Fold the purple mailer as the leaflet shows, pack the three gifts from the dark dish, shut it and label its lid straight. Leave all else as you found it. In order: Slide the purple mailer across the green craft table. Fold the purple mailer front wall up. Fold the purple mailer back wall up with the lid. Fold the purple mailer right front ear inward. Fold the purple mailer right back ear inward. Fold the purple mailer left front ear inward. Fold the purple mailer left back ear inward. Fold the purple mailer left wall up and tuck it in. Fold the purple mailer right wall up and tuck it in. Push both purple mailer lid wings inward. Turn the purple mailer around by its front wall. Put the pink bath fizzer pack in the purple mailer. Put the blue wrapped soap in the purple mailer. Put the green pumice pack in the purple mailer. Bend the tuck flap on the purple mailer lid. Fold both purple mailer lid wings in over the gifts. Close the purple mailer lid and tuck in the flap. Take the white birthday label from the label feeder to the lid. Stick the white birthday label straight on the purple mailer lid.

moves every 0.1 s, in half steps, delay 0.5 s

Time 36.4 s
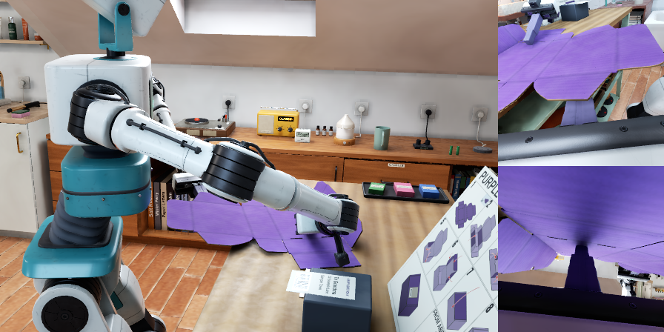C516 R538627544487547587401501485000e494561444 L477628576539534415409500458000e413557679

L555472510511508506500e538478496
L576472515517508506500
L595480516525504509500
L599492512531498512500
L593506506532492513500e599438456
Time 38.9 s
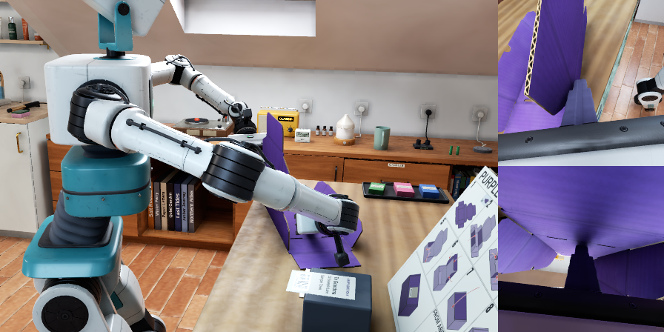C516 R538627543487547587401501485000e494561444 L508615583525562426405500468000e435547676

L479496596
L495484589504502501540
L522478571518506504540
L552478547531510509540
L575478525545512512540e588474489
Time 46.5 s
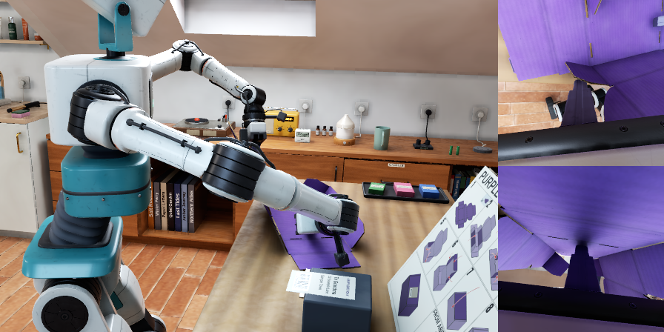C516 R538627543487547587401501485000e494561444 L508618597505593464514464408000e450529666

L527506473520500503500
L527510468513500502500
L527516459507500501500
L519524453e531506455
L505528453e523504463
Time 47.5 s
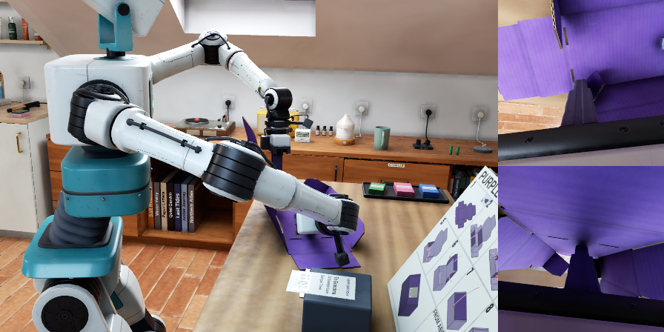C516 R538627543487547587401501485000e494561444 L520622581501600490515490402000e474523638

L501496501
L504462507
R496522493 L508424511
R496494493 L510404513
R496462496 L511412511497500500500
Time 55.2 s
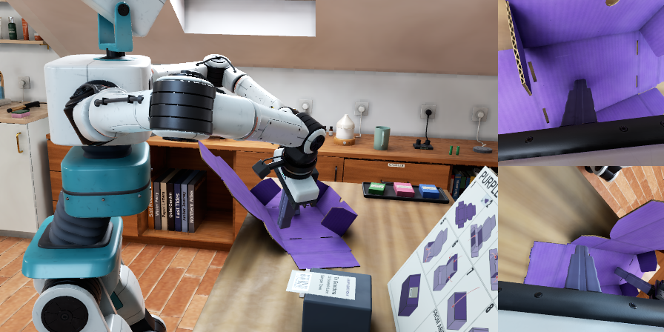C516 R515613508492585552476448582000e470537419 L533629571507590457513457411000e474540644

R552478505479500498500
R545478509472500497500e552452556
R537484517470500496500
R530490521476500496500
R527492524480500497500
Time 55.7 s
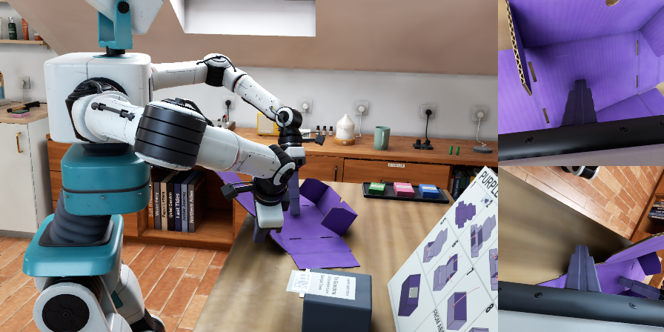C516 R509622517493584555488445583000e476540422 L533629571507590457513457411000e475540643

R524494524480500497500
R521498530480500497500
R520500531479500496500
R520502531477500497500
R520504531480500497500
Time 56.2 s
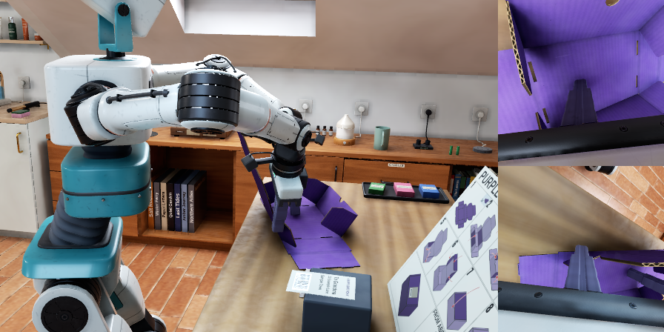C516 R519617521495595532487468594000e488529437 L533629571507590458513457411000e474540644

R519512540487500498500
R519518548
R509528552500500500500
R497532545
R487530535
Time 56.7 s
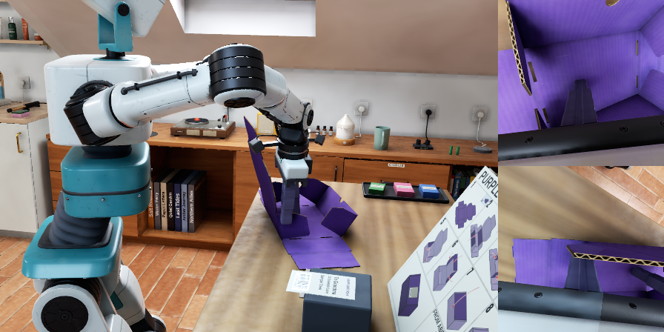C516 R523616528498599514487486598000e497523457 L533629571507590457513457411000e474540644

R484528527
R487520515
R494510506
R499504501
R503496500
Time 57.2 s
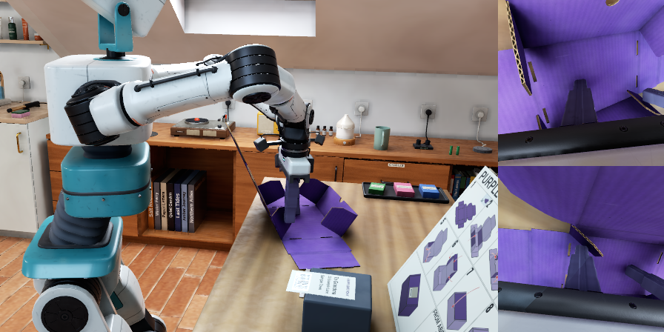C516 R525622540498600510486490599000e502526470 L533629571507590457513457411000e474540644

R507462496
R511424489e483458483
R513406487
R516410482499500501540
R531442458494500500540
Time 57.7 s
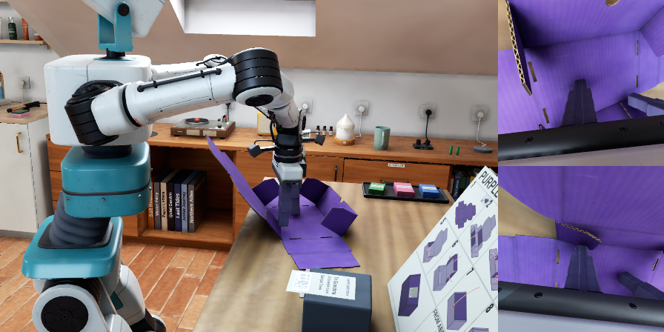C516 R522625543499600510486490599000e502526471 L533629571507590457513457411000e474540644

R549478430492500500540
R557496416489500500540
R556500414490500499524
R550510417
R546524418500500500500
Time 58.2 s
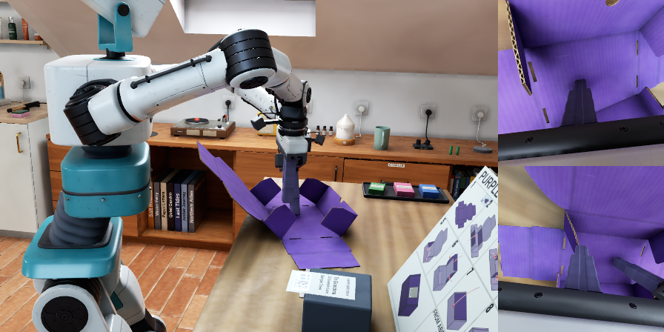C516 R525604539499600509486491599000e497517465 L533629571507590457513457411000e474540644

R537542424507500501500
R529558432513500502500e488536448 L496526499
R520572446510500501500 L494532494
R513580465504500501500 L494538489
R507576482
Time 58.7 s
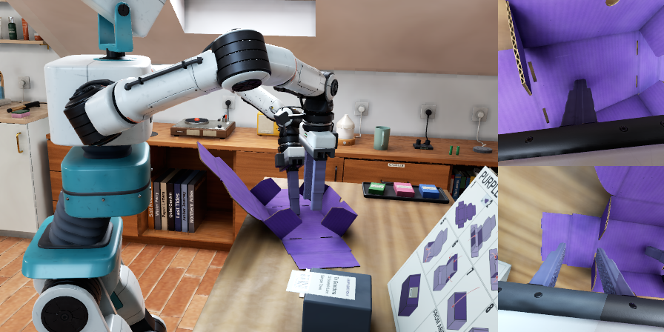C516 R539604517500600503486497599056e495520455 L533629571507590457513457411000e474540644

R506562492
R504536499
hold
hold
hold
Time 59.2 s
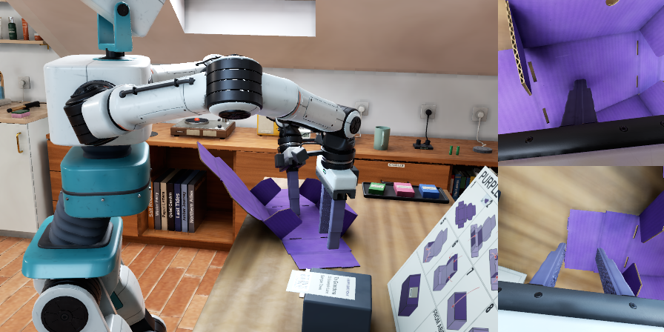C516 R544621502498599510486490598056e495531446 L533629571507590458513457411000e475540643

R504504499
hold
R506506497 L493538487
hold
hold
hold
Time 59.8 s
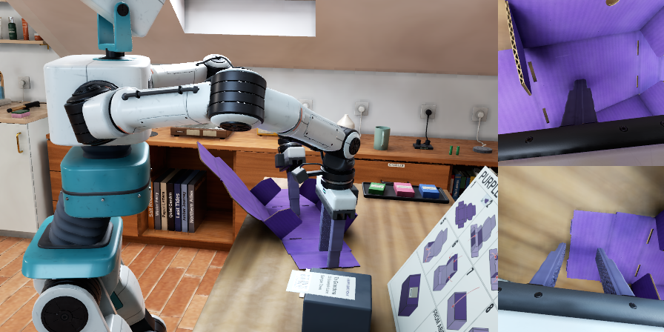C516 R544627502499599510486490599056e495533447 L533629571507591458513458410000e475540643

R503512506
R504518513
R503518517
R501514516
R501508516
R500506523
R500502523
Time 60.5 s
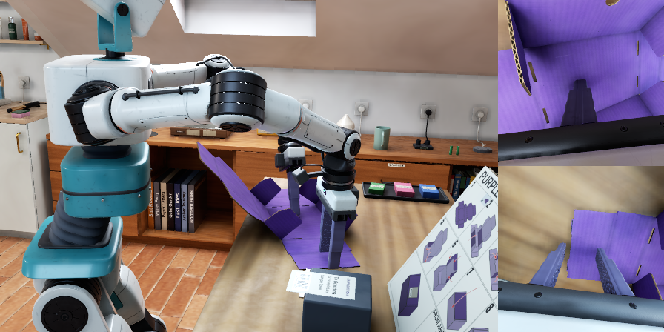C516 R545629503499599510486490599056e496534448 L533629571507591458513458410000e475540643

R500496520
R500486520507498501500
R500480523
R500474525
R498470530
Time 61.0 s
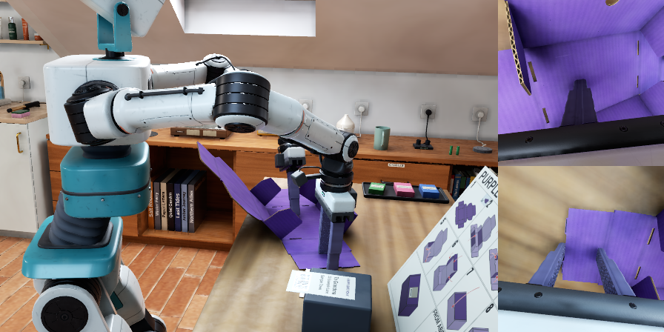C516 R545629504499600507487493599058e497534450 L533629571507591459513458410000e475540643

R498466535
R498468538
R498482533
R500502517e499496499
R506524486
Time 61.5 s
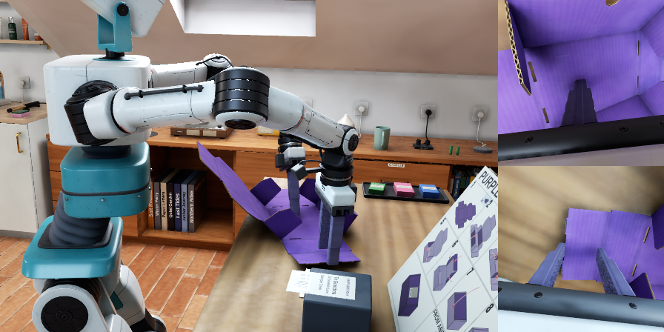C516 R544624505499600507486493599058e496531450 L533629571507591459513458410000e475540643

R509538463
R509550469
R504554487
R503542503497500500500
R503522511493500499500
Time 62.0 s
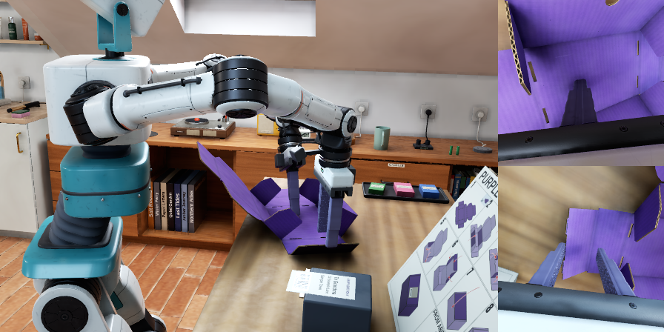C516 R544618508499600508486492599057e496529450 L533629571507591458513458410000e475540643

R501508516
R501500516
R500490517
R500480520
R500472523
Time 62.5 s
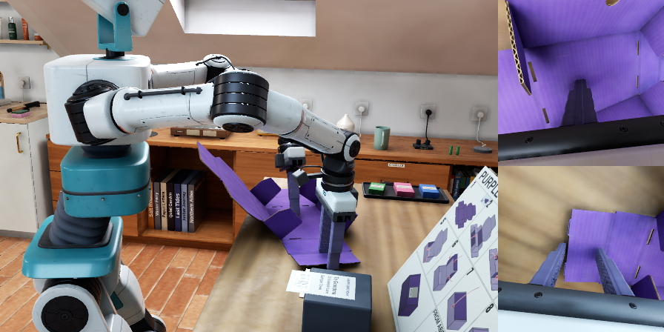C516 R545630504499600507486493599056e497533450 L533629571507591458513458410000e475540643

R498470527
R498472530
R498478530
R498484533
R498490533504500501500
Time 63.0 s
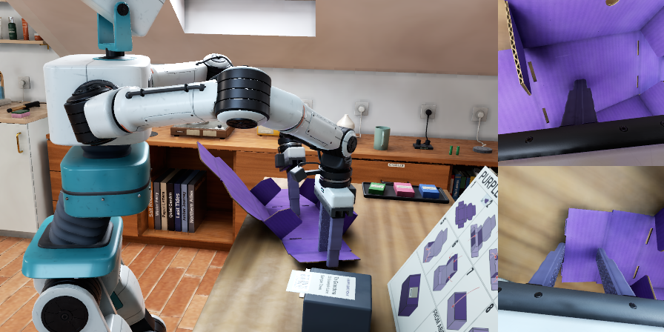C516 R544625505500600505486495599057e497531451 L533629571507591459513458410000e475540643

R498496527496500501500
R500498523489500500460
R501502516492500500460
R501504507497500500460
R503504503500500500460
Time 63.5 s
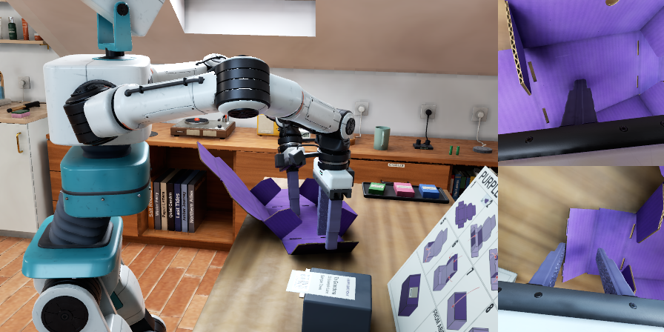C516 R544619511500600506486494599056e498528454 L533629571507591458513458410000e475540643

R504504501501500501474
hold
R504500501
R504482504e496484501
R503464509
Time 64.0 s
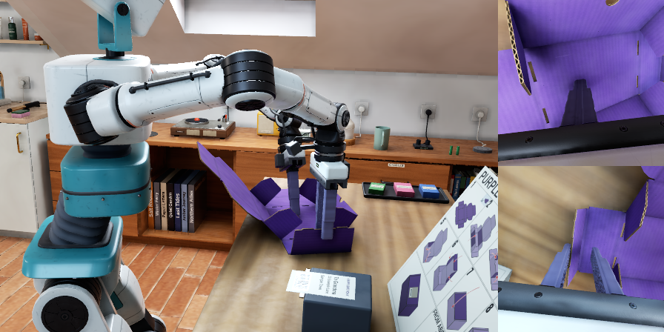C516 R543618514500600499486501599016e499526459 L533629571507591458513458410000e475540643

R501452518
R501450527
R500452537
R498456547
R497466551
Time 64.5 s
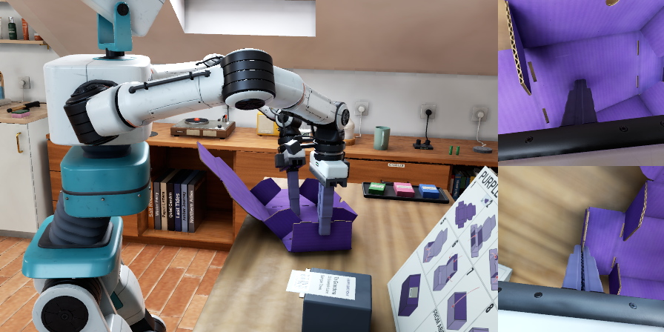C516 R543614515500600499485501599002e499524460 L533629571507591458513458410000e475540643

R498476549500500500540
R501488533503500500540
R503494511503502500540
R504498501503502500540
R504502499500500500534
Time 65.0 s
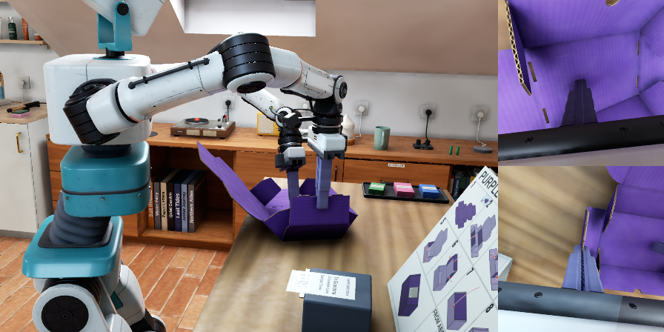C516 R542602524500600499485501599002e499519467 L533629571507591458513458410000e475540643

hold
hold
hold
R504504496501500501500 L493530487
R506502477508500503500 L494494489
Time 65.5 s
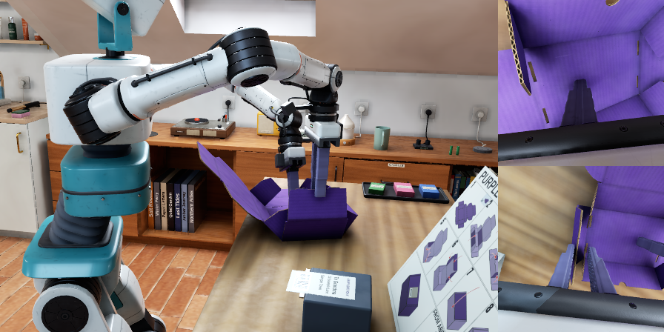C516 R541599530500600500486500599042e499518469 L533629571507591458513458410000e475540643

R509498458514500503500 L494450489500500503540
R507494448518500502500 L497416491500494503540
R506492449518500502500 L499408501501484504540
R507498451518500504500 L500440511506466509540
R509504449518500504500 L503470514510448513540
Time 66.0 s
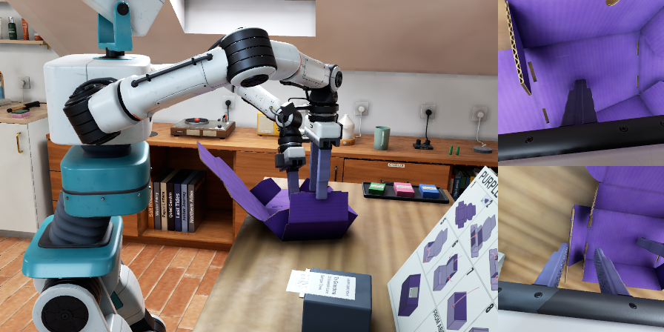C516 R541600528500600502486498599048e498518466 L532628570506591458513458410000e475539643

R508504445518500502500e474518442 L504484513513440516540
R508506442518500502500 L503486514513438516540
R509520432525500503500 L498486516511438517540e502448459
R511538425532500507500 L500486514511438517535e502452456
R509556444537500506500 L500486514514436517500e505466459
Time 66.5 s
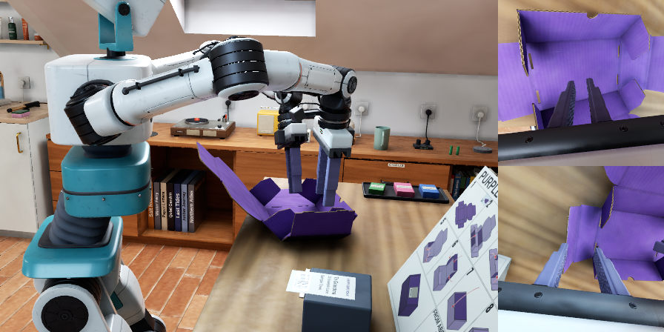C516 R543598515497598518486482597048e493523448 L532612571509592463532462413043e472526643

R504564473532500505500 L498486516514436517500e507484468
R501542493520500503500 L500484517513438516500e507488468
R500516500 L498486516511438517500e507488465
L494484514511438517500e510496470
L494486517513442516500e510504479
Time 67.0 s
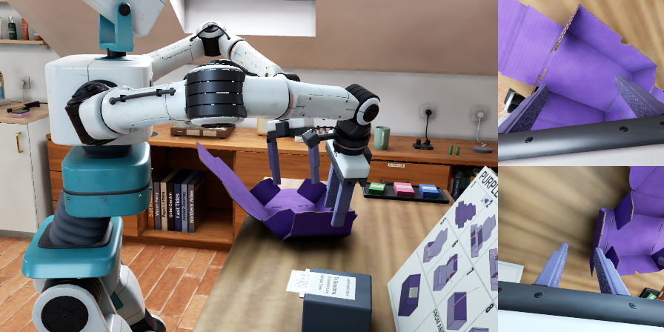C516 R546604498494591541487458590048e485535432 L532607574512597480580479444126e472513633

R500500500 L493494541508458511500e500500503
L490502564504474507500e490504532
L491520559503488503500e493520544
L494538537
L497530514
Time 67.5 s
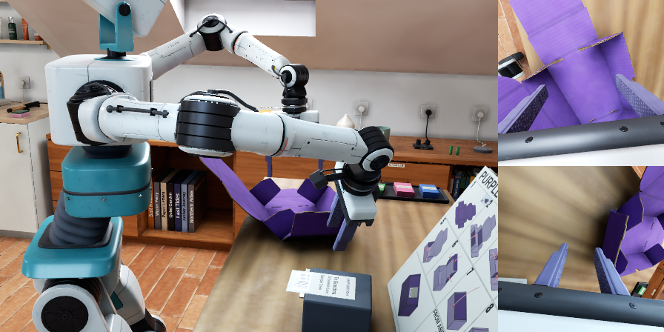C516 R546611496492585552488447584048e484539430 L532603579503600496600497498126e474512625

L500510503
hold
hold
hold
hold
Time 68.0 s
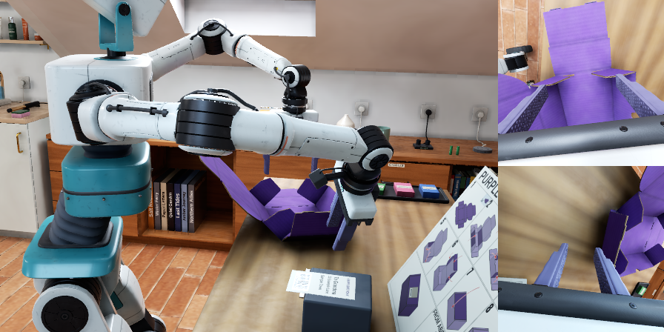C516 R546611496492585552488447584048e484539430 L530608591498600500599502515126e473515632

hold
R496498501 L500498500
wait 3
L496508501500498500500
L493516501500496500500
L493518501
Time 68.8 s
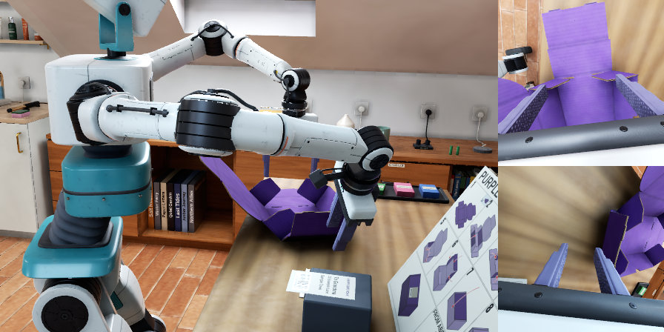C516 R546611496492585552488447584048e484539430 L530607591499600500599501514126e473515632

L496516501500498500480
R500500500 L497518500
L500524500500500500460
L500530500
L501534501501500501460
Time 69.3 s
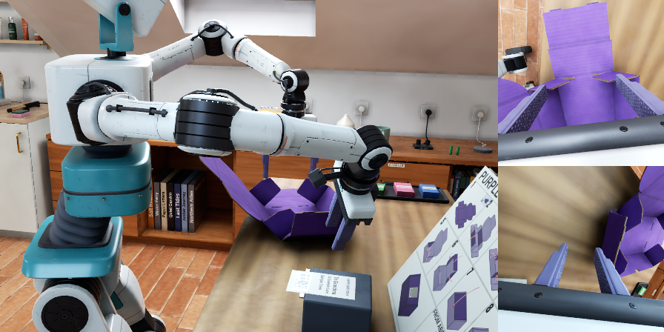C516 R546611496492585552488447584048e484539430 L529609591499600500599501516126e473516633

L499536501501500501466
L499538501500500500467
L497538503
L496538501500502500485
L494544503
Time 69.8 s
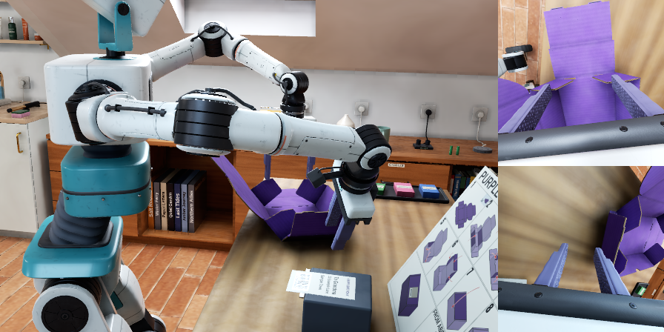C516 R545611496492585552488447584048e484539430 L529610591498600499599502517089e474517632

L493542501501502499500e506522506
L493546501e506526509
R504502501500500500500 L490548501e508528506
L489548503e510530504
Le508524500
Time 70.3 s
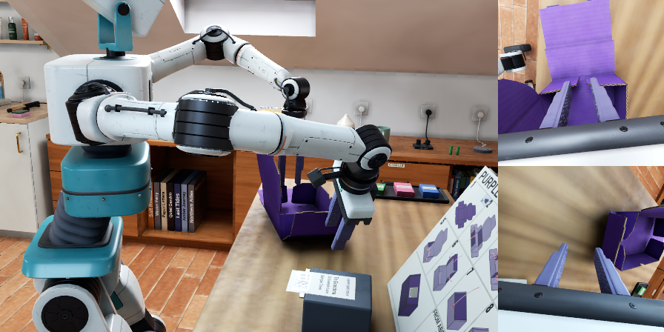C516 R545611496492585552488447584048e484539430 L530614591498600499599502517029e475519633

hold
hold
R501526533514498503500
R498548564530498504500
R495536575534498506500
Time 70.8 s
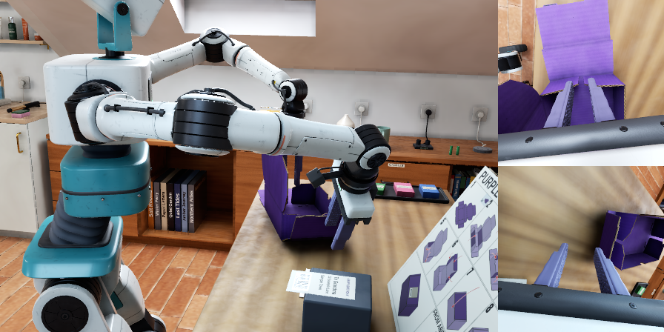C516 R545611496493585552488447584048e484539430 L530615591501600499599499517028e475521635

R494506576532500505500
R494490568524500504500
R495486555514500503500
R497486551504500501500
R495488552497500500500
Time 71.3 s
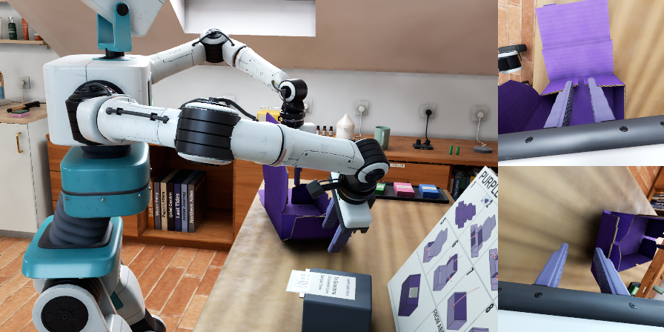C516 R544617504490577563488436576048e486546432 L530615591501600499599499517027e474521635

R495494552490500499500e517474520 Le510520496
R495498552484500498500
R495502549476500498500
R497504548469500497500
R497508545462498495500
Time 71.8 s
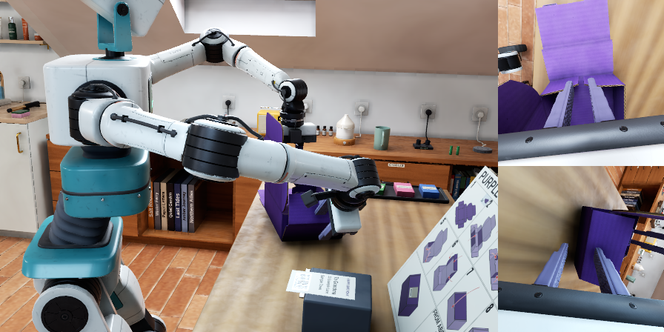C516 R542613520488566574490425565048e488548434 L530615591501600499599499517027e475521635

R497510540459498495500
R500512528458500494500
R501514513458500494500
R503514506458500494500
R504514504459500493500
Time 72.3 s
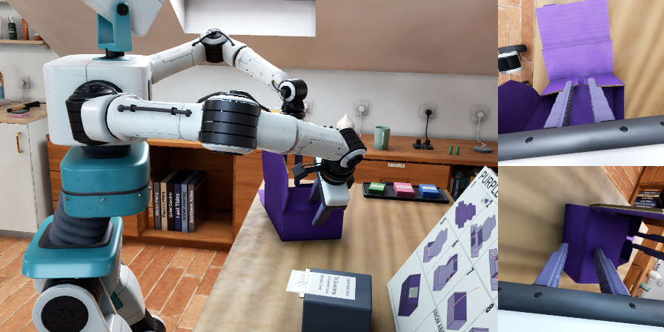C516 R540612535491583556487444582048e495537446 L530615591501600499599499517027e475521635

R506516503459500493500
R506520500462500495500
R506524492475500497500
R504526484489500500476
R502520484 L489548503503500506500
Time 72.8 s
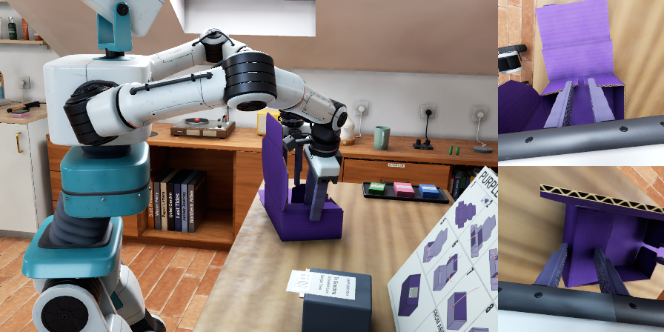C516 R539614538496597523485476596048e501524467 L530615591501600499599499517027e475521635

R499510490500500500468
R494506491
R493506493499500501483
R493510496
R493516496500498503491
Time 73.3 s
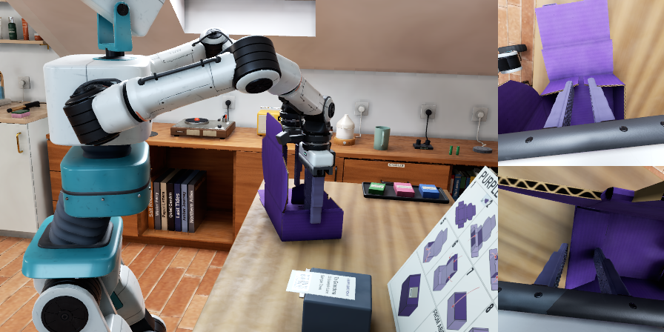C516 R539619536500600500484500599048e502522478 L530615591502600499599499517027e475521635

R493524496e504514493
R493532496e507522496
R493538499497498506500e509530497
R492542500e510534499
R493544501
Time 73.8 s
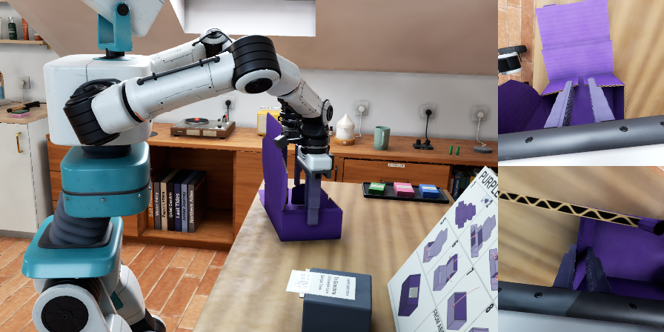C516 R538619534502600500485500599016e501521476 L530615591502600499599498516027e475521634

R494540503
hold
hold
hold
hold
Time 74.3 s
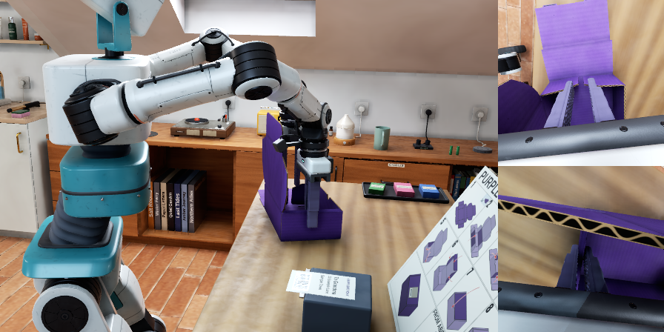C516 R538622533502600500486500599010e502525475 L530615591502600500599498516027e475521634

hold
hold
hold
L489514503
L490482501500502506473
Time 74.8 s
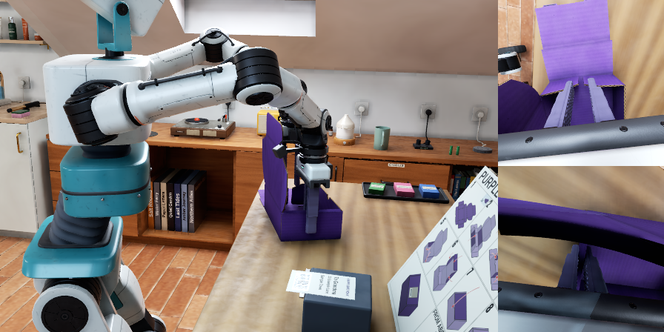C516 R538625533501600500485500599009e503527475 L530615591502600500599498516027e475521634

L497462489496510501500
L513444476492522491500
L522462462489534483500
L526486452486544480500
L527500448485548479500
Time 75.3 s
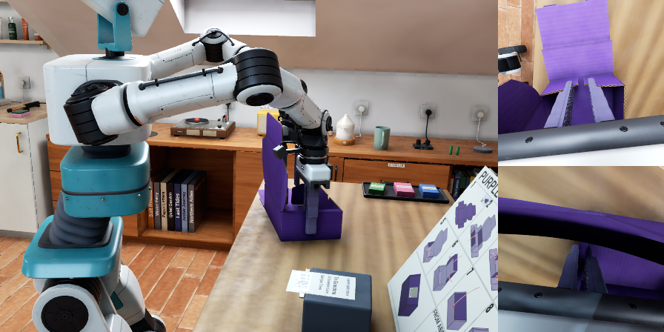C516 R538626533500600499485501599009e503527475 L529613591499600500599501516031e474520635

L529500449483548477500
L527498448483548477500
L527498448483548477500
L524500448483548477500
L524498448483548477500
